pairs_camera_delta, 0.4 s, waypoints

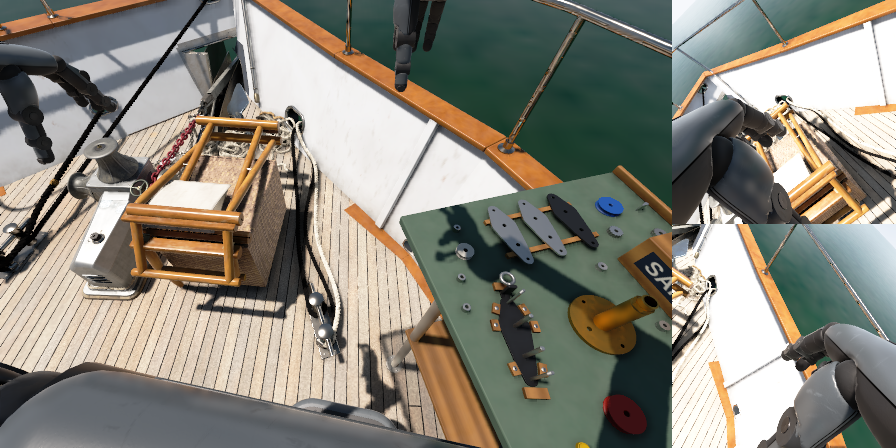R 101 -244 450, 0 58 81, 18 -80 57, 96, tips 17 -13 122, 29 106 123, 6 107 125, -18 107 121. L -372 -139 430, 0 58 81, -18 80 -57, 96, tips 17 13 122, 29 -106 123, 6 -107 125, -18 -107 121. Base. Head 10 54. Camera 605, 0 -58 -81

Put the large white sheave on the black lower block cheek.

R: position x=+0 y=+1 z=-3 rotation rx=+0.2 ry=+0.0 rz=+0.0 | L: position x=-1 y=+1 z=-2 rotation rx=+0.1 ry=+0.0 rz=+0.0 | base forward=+45 left=+0 turn_left=+0.1
